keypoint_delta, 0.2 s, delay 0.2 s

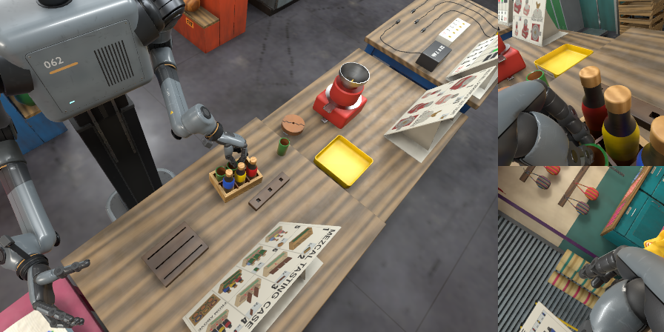R -327 761 107, 99 -14 3, 3 0 -100, 96, tips 17 -13 122, 29 106 123, 6 107 125, -18 107 121. L 33 898 545, 14 92 -37, -94 1 -33, 0, tips 16 -40 123, 24 -53 125, 6 -52 124, -13 -42 57. Camera 979, 7 86 51, 100 -8 0

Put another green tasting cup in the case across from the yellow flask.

R500500500500500500501500500t500500500i500500500m500500500r500500500 L500500502t503483493i499511495m500506497r500499499
